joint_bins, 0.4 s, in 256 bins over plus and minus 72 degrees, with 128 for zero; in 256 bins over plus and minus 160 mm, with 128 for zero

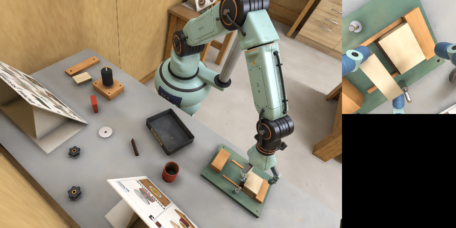R joints -56 34 95 2 34 29, 295 504 946, 3 26 -97, 91 40 13, 89, tips 0 -49 146, 50 29 147, -44 24 146. Torso joints 280. Base. Camera 757 289 1609, -59 -22 -77, -51 85 16

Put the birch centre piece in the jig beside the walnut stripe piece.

129 134 128 130 123 124 132 128 128 128 128 128 128 128 128 128 128 128 128 128
